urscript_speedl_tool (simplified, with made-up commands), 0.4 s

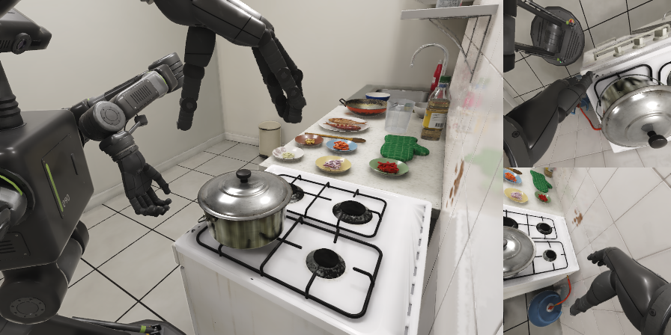R -21 84 303, 0 100 0, 97 0 24, 96, tips 15 -12 123, 21 106 124, 4 106 125, -13 107 122, -28 104 102. L -194 337 534, 87 44 -24, 42 -90 -12, 0, tips 64 -95 80, 23 -80 105, 4 -84 111, -13 -79 106, -31 -69 91. Camera 491, -2 45 89, 100 4 0

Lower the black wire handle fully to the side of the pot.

halt
